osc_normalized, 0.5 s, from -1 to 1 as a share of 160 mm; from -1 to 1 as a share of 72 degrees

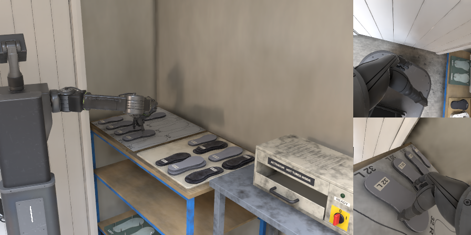R 286 -595 885, 0 0 -100, 94 33 0, 54, tips 13 -6 104, 13 85 105, 6 36 62, -8 34 56, -18 33 50. L 154 10 471, -3 -88 -48, -53 -39 75, 81, tips 13 10 103, 18 -89 104, 3 -90 105, -10 -90 102, -24 -88 86. Base. Camera -1863 -92 1804, 88 -30 -36, -32 -95 0

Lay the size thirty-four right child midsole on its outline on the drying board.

[0.251, -0.089, 0.031, -0.040, -0.037, 0.214, -0.36, 0.000, 0.000, 0.000, 0.000, 0.000, 0.000, 0.000, 0.000, 0.000, 0.000, 0.000, 0.000, 0.000, 0.000, 0.000, 0.000, 0.000, 0.000, 0.000, 0.000, 0.000, -1.00, 0.000, 0.000, 0.000, 0.000, 0.000, 0.000, 0.000, 0.000, 0.000, 0.000, 0.000, 0.000, 0.000, 0.000, 0.000, 0.000, 0.000, 0.000]
